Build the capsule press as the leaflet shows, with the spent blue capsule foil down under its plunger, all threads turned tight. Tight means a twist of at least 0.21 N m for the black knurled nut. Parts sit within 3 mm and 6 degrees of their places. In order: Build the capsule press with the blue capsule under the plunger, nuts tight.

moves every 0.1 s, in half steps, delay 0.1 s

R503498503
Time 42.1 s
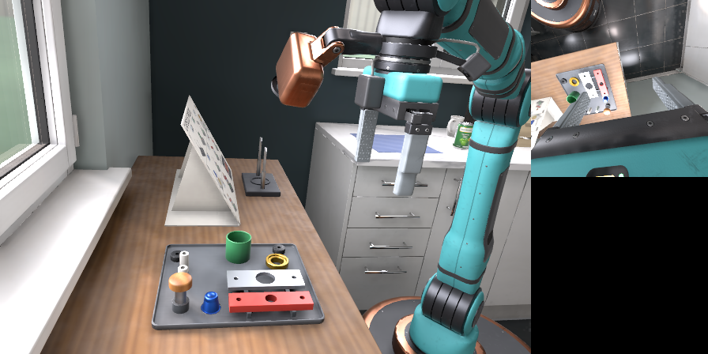C520 R544533366500600500517500401110

R497504511499500501500
R487516524499500504500
R473534546497500508500
R457554567498500513497
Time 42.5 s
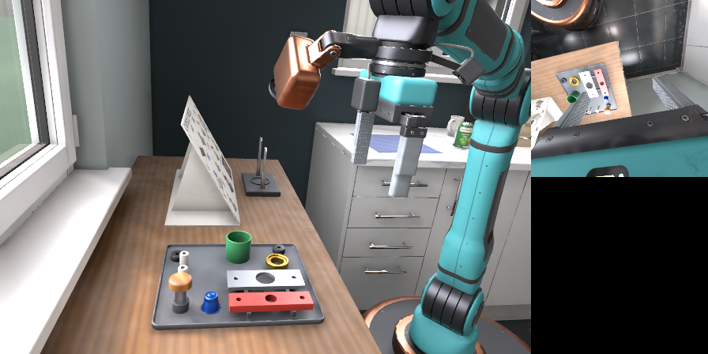C520 R542536369498600499517500401110

R445570584498502516500
R440578593497502517489
R437580596497500520500
R437582598497500520483
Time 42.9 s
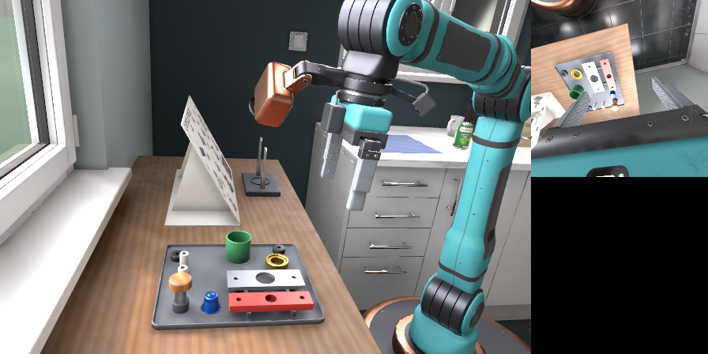C520 R530551385488599498516500401092

R437582598497500520500
R437582598497502520493
R437582598497502520500
R437580598497502520493
